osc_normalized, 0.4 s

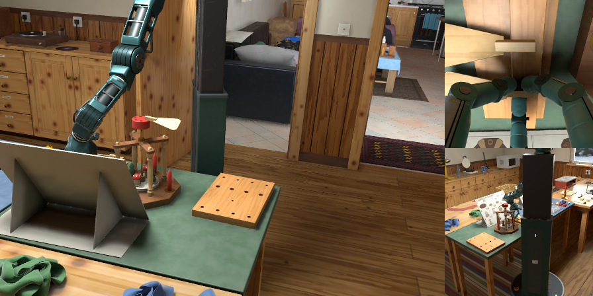R 337 307 821, 0 0 -100, -56 83 0, 11, tips 0 -12 151, 11 6 151, -14 8 152. Base. Camera 137 1682 1502, -17 -91 -38, -98 17 5

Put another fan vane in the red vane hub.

[-0.007, 0.008, 0.166, -0.001, 0.000, 0.021, 1.00, 0.000, -0.007, 0.005, 0.005, 0.006, 0.001, -0.007, 0.007, 0.007, 0.000, 0.000, 0.000]
